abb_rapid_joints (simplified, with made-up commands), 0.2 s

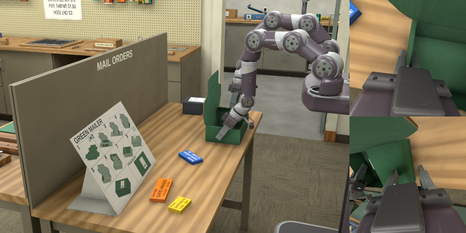R joints 2 40 34 82 50 24 -48, 496 -136 100, 13 31 -94, 2 -95 -31, 56. L joints -13 57 23 101 21 -34 -8, 499 131 36, 54 8 -84, 2 -100 -8, 15. Torso joints 792. Base. Camera 93 1822 752, 33 -88 -34, -94 -35 -1
T_ROB_R: MoveAbsJ [2.2,40.4,33.7,82.4,50.2,24.0,-48.3], v10, fine, tool0;
T_ROB_R: g_MoveTo 55.5;
T_ROB_L: MoveAbsJ [-13.4,57.0,22.9,101.0,21.2,-33.9,-7.9], v10, fine, tool0;
T_ROB_L: g_MoveTo 14.9;
Set_torso [791.7];
Set_base [0.0,0.0,0.0];

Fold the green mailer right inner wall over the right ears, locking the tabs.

T_ROB_R: MoveAbsJ [-2.8,42.6,30.8,84.4,45.3,19.7,-39.6], v150, fine, tool0;
T_ROB_R: g_MoveTo 56.0;
T_ROB_L: MoveAbsJ [-14.2,57.4,22.5,101.0,24.2,-34.1,-10.5], v20, fine, tool0;
T_ROB_L: g_MoveTo 9.5;
Set_base [0.0,0.1,0.0];
